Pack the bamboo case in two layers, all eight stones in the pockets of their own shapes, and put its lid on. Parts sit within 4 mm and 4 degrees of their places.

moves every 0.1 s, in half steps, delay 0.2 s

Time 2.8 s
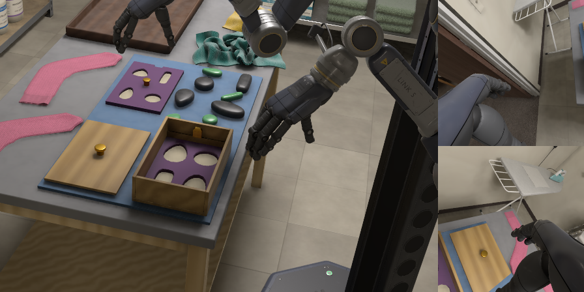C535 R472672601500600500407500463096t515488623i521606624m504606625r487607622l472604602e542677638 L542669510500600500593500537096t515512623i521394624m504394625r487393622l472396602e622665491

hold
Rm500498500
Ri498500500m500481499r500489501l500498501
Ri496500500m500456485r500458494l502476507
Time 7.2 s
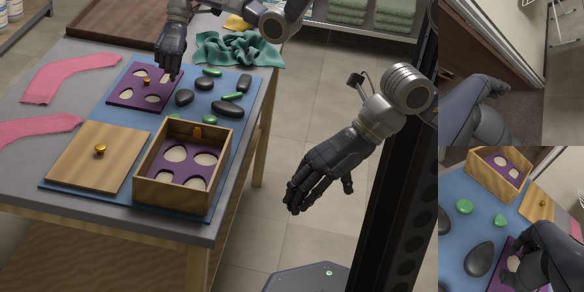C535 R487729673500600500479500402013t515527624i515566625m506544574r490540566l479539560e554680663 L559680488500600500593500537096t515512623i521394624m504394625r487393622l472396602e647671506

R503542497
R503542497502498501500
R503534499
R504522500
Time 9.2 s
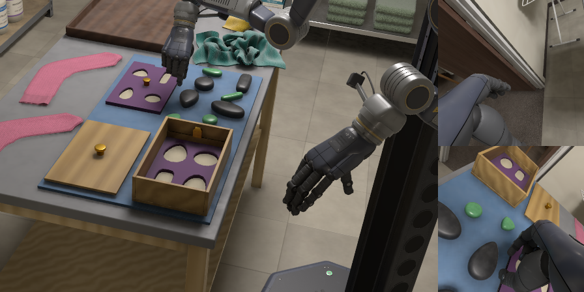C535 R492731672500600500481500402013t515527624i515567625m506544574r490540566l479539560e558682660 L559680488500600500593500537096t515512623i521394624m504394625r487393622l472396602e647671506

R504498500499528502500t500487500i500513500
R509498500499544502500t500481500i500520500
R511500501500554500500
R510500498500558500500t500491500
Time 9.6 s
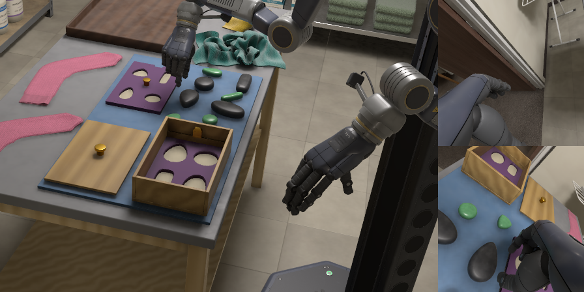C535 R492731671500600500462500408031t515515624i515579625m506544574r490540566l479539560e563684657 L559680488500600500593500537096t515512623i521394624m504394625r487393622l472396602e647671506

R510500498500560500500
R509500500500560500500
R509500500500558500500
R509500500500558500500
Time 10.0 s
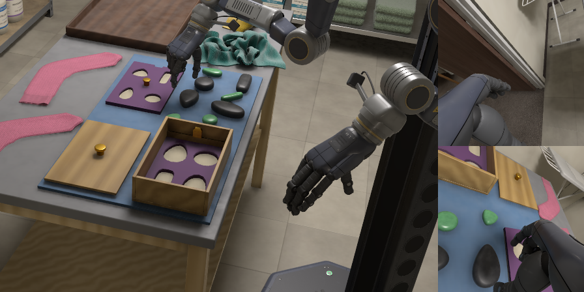C535 R494731671500600500425500434044t515506624i515587625m506544574r490540566l479539560e573687648 L559680488500600500593500537096t515512623i521394624m504394625r487393622l472396602e647671506

R509500500500560500500
R509500500500560500500
R510500498500560500500
R510500498500560500500
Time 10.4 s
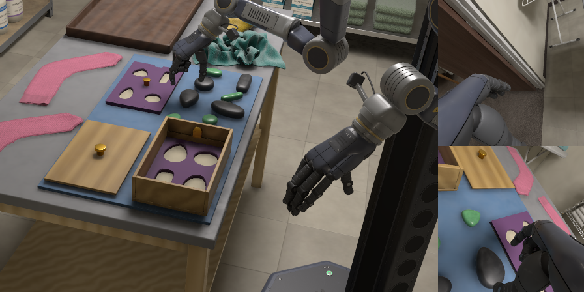C535 R496731671500600500404500473044t515506624i515587625m506544574r490540566l479539560e585688641 L559680488500600500593500537096t515512623i521394624m504394625r487393622l472396602e647671506

R509500500502556501500
R506500501502546501500
R504500500499534502500
hold
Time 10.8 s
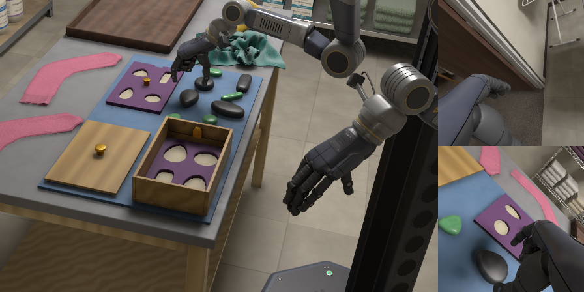C535 R497731671500600501401500514044t515506624i515587625m506544574r490540566l479539560e593687637 L559680487500600500593500537096t515512623i521394624m504394625r487393622l472396602e647671506

R504500502500506500500
hold
hold
hold
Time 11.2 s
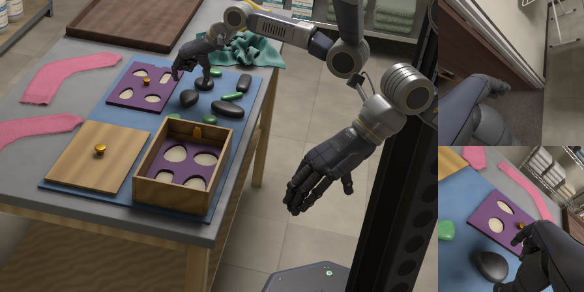C535 R498731671500600501402500522044t515506624i515587625m506544574r490540566l479539560e595687637 L559680487500600500593500537096t515512623i521394624m504394625r487393622l472396602e647671506

hold
R501502503
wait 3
R502514501498500499500
R502528501
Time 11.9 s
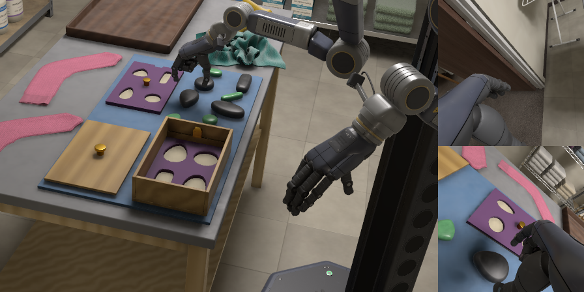C535 R498732671500600501402500522044t515506624i515587625m506544574r490540566l479539560e595687637 L559680488500600500593500537096t515512623i521394624m504394625r487393622l472396602e647671506

R502538501
R502544501t500504500i500495500
R502540501t500512500i500487500
R502528501
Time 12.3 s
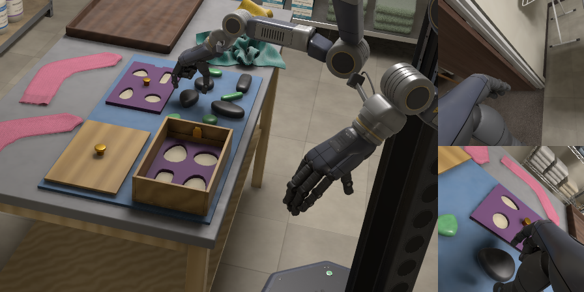C535 R498740671500600500402500522043t515507624i515586625m506544574r490540566l479539560e595687637 L559680488500600500593500537096t515512623i521394624m504394625r487393622l472396602e647671506

R502512501t500510500i500495500
R502504501t500500499i501497500
Rt500507499i501490499m500500497r500500497l500500498
Rt501513498i502483497l501500497
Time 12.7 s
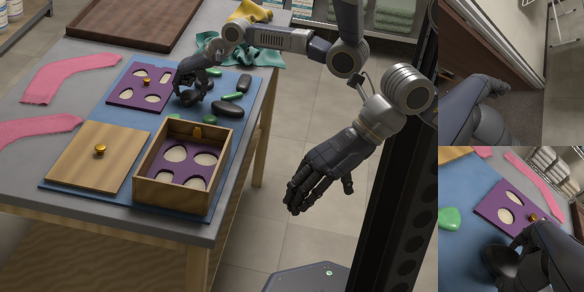C535 R498743671500600500402500522032t515514624i515579625m506544574r490540566l479539560e595687637 L559680487500600500593500537096t515512623i521394624m504394625r487393622l472396602e647671506

Rt501515498m500500497r500500497
Rt502518498i502482497m500500497r500500497l501501497
Rm500500497r500500497
R502496501500510500500m500500497r500500497l500500498
R502492501500522500500m500500497r500500497l500500498
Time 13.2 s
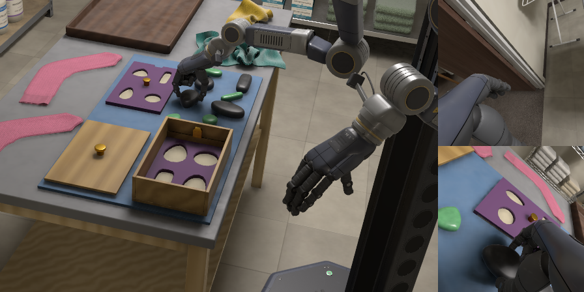C535 R498743671500600500402500522031t515514624i515577625m506544570r490540562l479540556e595687637 L559680487500600500593500537096t515512623i521394624m504394625r487393622l472396602e647671506

R503490499500536500500
R503490499500546500500t501518497m500500497r500501497l500501498
R503492499500552500500
R501494498499554502500m500500497l500501498
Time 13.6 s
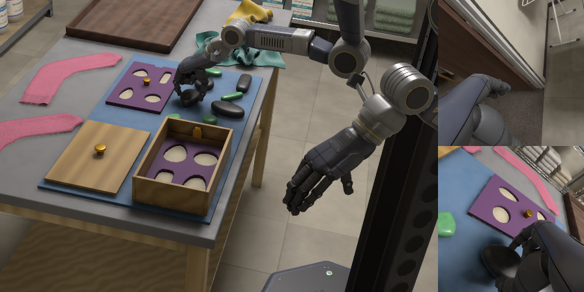C535 R498742670501600500409501541031t515514624i515577625m506544566r490540559l479540553e596686637 L559680488500600500593500537096t515512623i521394624m504394625r487393622l472396602e647671506

R500494500499554502500
R502496501500554500500m500501498r500501499l500501499
R502498501500554500500
R502498501500554500500
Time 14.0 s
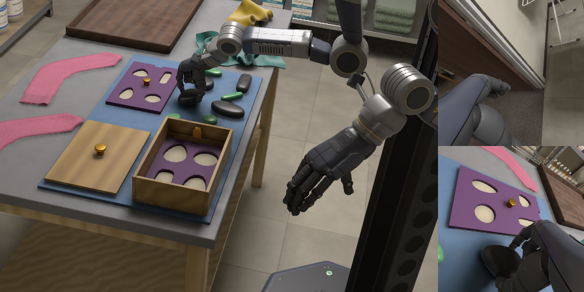C535 R498741670500600499432501573031t515515624i515577625m506544563r490541557l478541551e594687639 L559680487500600500593500537096t515512623i521394624m504394625r487393622l472396602e647671506

R504498500500554500500r499502499
R503498499500552500500
R503500499500550500500
R503504499500544500500
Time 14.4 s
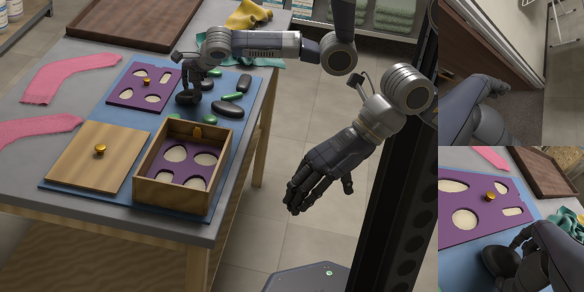C535 R499741670500600500467500594031t515515624i515577625m506545562r490543556l478542551e586688643 L559680488500600500593500537096t515512623i521394624m504394625r487393622l472396602e647671506

R503508499500530500500
R502510501500516500500t501513498i501487498
Rt500505500i500495500
Rt500499500i500501500
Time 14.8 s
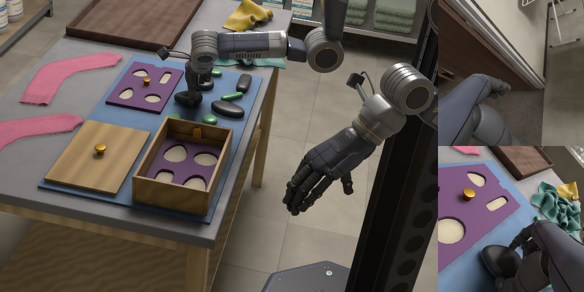C535 R499743669500600500494500600031t515515624i515577625m506545562r490543556l478542551e580688646 L559680488500600500593500537096t515512623i521394624m504394625r487393622l472396602e647671506

Rt500498500i500502500
Rt500497500i500503500
Rt500496500i500503500
Rt500495500i500505500m500499505r500498504l501498504
R502500501t500497500m500499506r500499504l500499503
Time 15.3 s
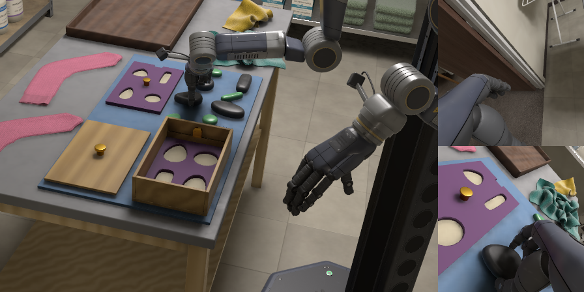C535 R499743669500600500495500600036t515512624i515580626m506545562r490543556l478542551e580688646 L559680488500600500593500537096t515512623i521394624m504394625r487393622l472396602e647671506

Ri500503500m500500506r500498507l501498506
Rm500500506r500500504l500500503
Rm500500506r500500503l500500503
Rr500500502l500500502
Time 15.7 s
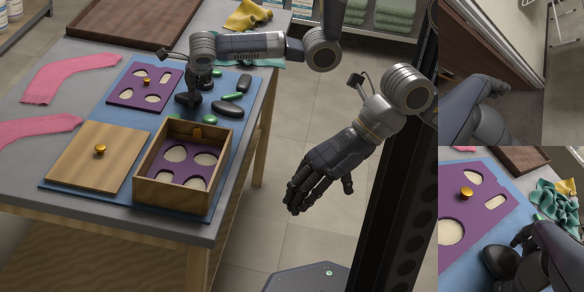C535 R499743669500600500495500600041t515508624i515585626m506544569r490541562l478540556e580688646 L559680488500600500593500537096t515512623i521394624m504394625r487393622l472396602e647671506

Rr500500502
hold
Rr500500501l501500501
Rr500499501
hold
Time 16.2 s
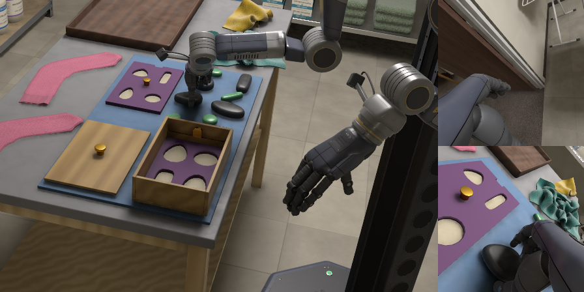C535 R499743669500600500495500600041t515508624i515585626m506544574r490540566l479540559e580688646 L559680488500600500593500537096t515512623i521394624m504394625r487393622l472396602e647671506

Rr500499501
Rl500499500
R502496501
R502486501500492500500
R502478501500482500500
R502474501500466500500
R501474503498452499500
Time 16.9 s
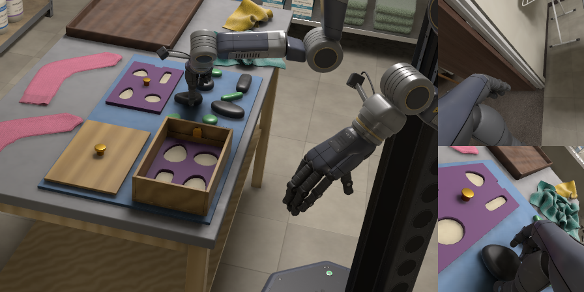C535 R499741669500600500489500599041t515508624i515585626m506544574r490540566l478539559e582688645 L559680488500600500593500537096t515512623i521394624m504394625r487393622l472396602e647671506

R501480503498446499500
R502486501499444502500
R502488501501444503500
R502490501500442500500t500498500i500502500e533494471
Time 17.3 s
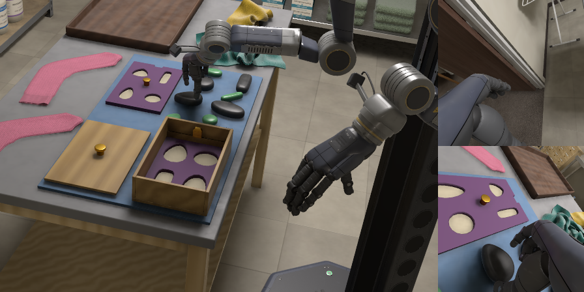C535 R499736669500600499452501588041t515508624i515585626m506544574r490540566l478539559e591687641 L559680488500600500593500537096t515512623i521394624m504394625r487393622l472396602e647671506

R501492503500442500500e523496473
R501492503500444500500
R502494501500444500500
R502494501500442500500
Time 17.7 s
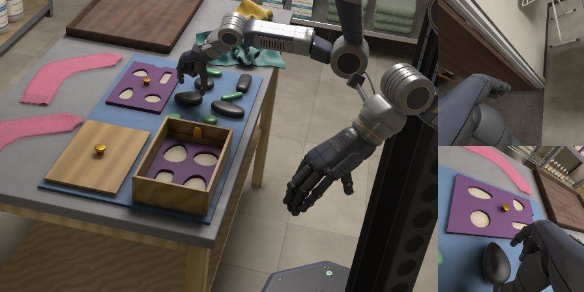C535 R499734669501600500420501559044t515506624i515587626m506544574r490540566l478539559e596687636 L559680487500600500593500537096t515512623i521394624m504394625r487393622l472396602e647672506

R502496501500442500500
R501496503499442502500
R502496501499442502500
R502496501500442500500
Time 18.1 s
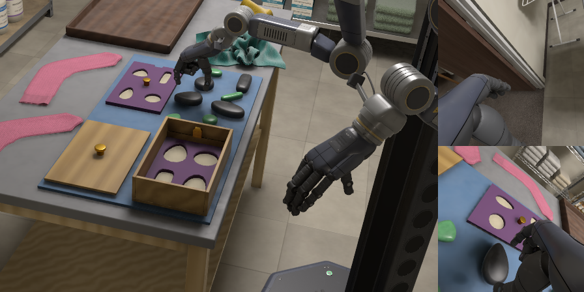C535 R499733669500600500402501520044t515506624i515587626m506544574r490540566l478539559e596687636 L559680487500600500593500537096t515512623i521394624m504394625r487393622l472396602e647671506

R502496501500442500500
R501496503500442500500
R501498503500442500500
R502498501500442500500
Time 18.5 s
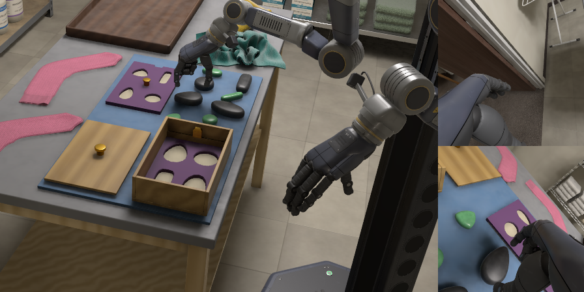C535 R499732669500600500403500477044t515506624i515587626m506544574r490540566l478539559e589688639 L559680487500600500593500537096t515512623i521394624m504394625r487393622l472396602e647671506

R502498501500442500500
R501498503500444500500
R502498501500444500500
R502498501500444500500
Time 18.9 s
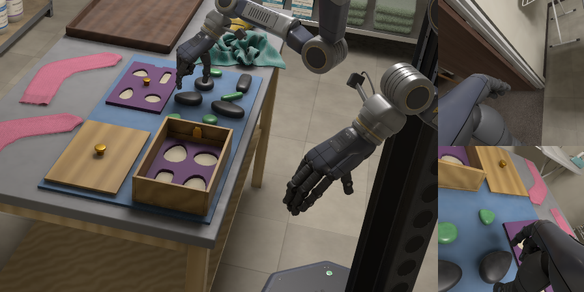C535 R499732669500600500422500438044t515506624i515587626m506544574r490540566l478539559e579688645 L559680488500600500593500537096t515512623i521394624m504394625r487393622l472396602e647671506

R500498500500442500500
R502498501500442500500
R501498503500444500500
R501500503500446500500
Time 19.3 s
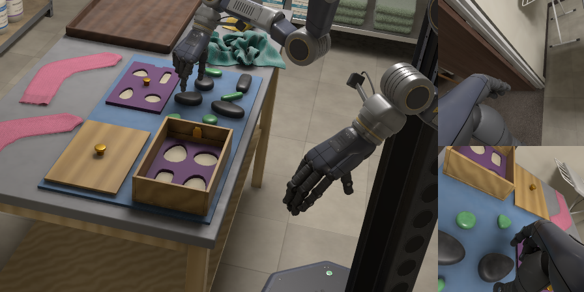C535 R499732669500600500455500411044t515506624i515587626m506544574r490540566l478539559e569687651 L559680488500600500593500537096t515512623i521394624m504394625r487393622l472396602e647672506

R502500501500452500500
R502498501500458500500
R502498501500464500500
R502498501500470500500
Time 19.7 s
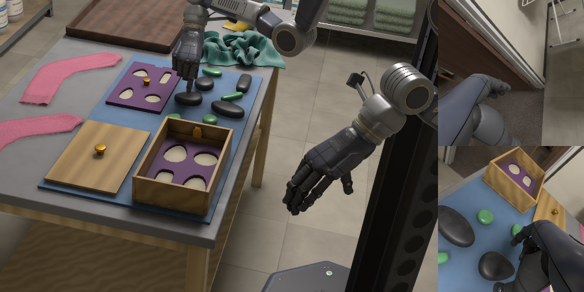C535 R499732670500600500491500400044t515506624i515587626m506544574r490540566l478539559e561684657 L559680488500600500593500537096t515512623i521394624m504394625r487393622l472396602e647672506

R502500501500484500500
hold
R503498499500500500500
hold
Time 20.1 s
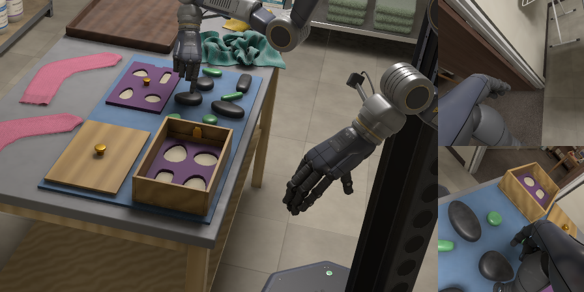C535 R499732670500600500505500400044t515506624i515587626m506544574r490540566l478539559e559683659 L559680488500600500593500537096t515512623i521394624m504394625r487393622l472396602e647672506

R500502500
R500512500
R501524498500502500500
R503538499
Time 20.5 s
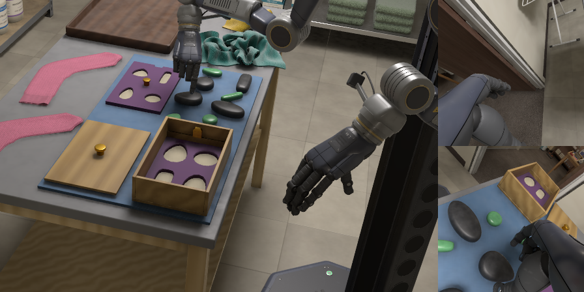C535 R499733669500600500505500400044t515506624i515587626m506544574r490540566l478539559e559683659 L559680488500600500593500537096t515512623i521394624m504394625r487393622l472396602e647672506

R502544501t500504500i500496500
R502538501t500511500i500489500
R500526500t500511500i500489500
R502512501t500501500i500498500
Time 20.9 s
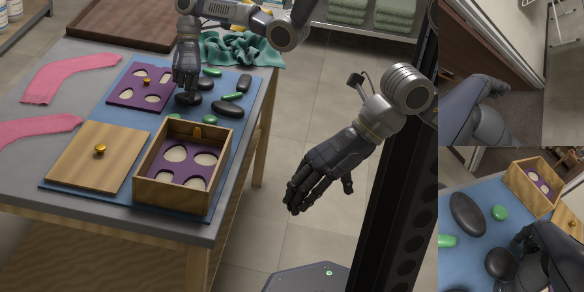C535 R499742669500600500504500400038t515510625i515582626m506544574r490540566l478539559e559683659 L559680488500600500593500537096t515512623i521394624m504394625r487393622l472396602e647672506

R502502501t500503499i500496499r500500499
Rt500510499i501489499m500500497r500500497l501501498
Rt501517498i502483498
Ri502485498m500500497r500500497l501501497
